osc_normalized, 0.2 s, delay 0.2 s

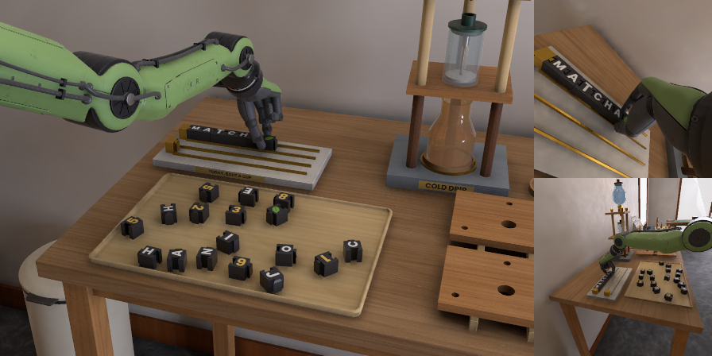R 749 -199 36, 5 -20 -98, 98 20 1, 10, tips 15 29 124, 15 65 125, 6 45 63, -10 43 56. Base. Camera -246 -778 596, 76 44 -49, 50 -87 0

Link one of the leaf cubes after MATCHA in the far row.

[0.000, 0.000, 0.000, 0.000, 0.000, 0.000, 0.65, 0.000, -0.012, 0.000, 0.000, 0.000, 0.000, 0.000, 0.000, 0.000, 0.000, 0.000, 0.000, 0.000, 0.000, 0.000]
